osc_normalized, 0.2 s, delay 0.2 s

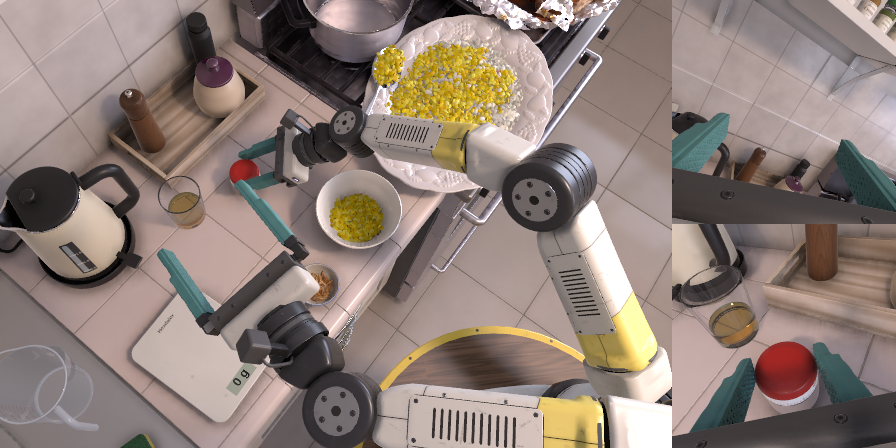R 638 423 980, 11 80 -59, 99 -13 0, 60. L 355 442 1366, 86 51 -7, 50 -81 31, 110. Camera 86 348 1977, 39 -9 -92, -12 -99 4

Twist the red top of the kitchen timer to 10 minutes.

[-0.001, 0.000, -0.006, -0.009, 0.004, -0.221, 0.08, 0.000, 0.000, 0.000, 0.000, 0.000, 0.000, -1.00]
